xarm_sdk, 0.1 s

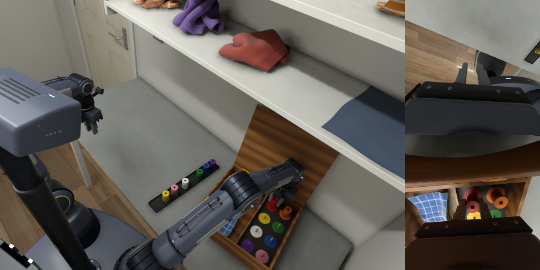R 572 -469 880, 1 0 -100, -13 -99 0, 28. L 361 317 1042, 0 0 -100, 0 -100 0, 23. Base. Camera -142 -393 1835, 65 28 -70, 48 -87 10
right.set_servo_cartesian([571.7, -468.8, 880.1, 180.0, -0.3, -7.6])
right.set_gripper_position(219)
left.set_servo_cartesian([361.4, 316.9, 1041.9, -180.0, 0.0, -0.1])
left.set_gripper_position(177)
base.move(0.0, 0.0, 0.0)

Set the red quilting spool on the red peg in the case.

right.set_servo_cartesian([571.6, -469.3, 875.2, 179.9, -0.3, -7.6])
right.set_gripper_position(184)
base.move(0.0, 0.1, 0.0)
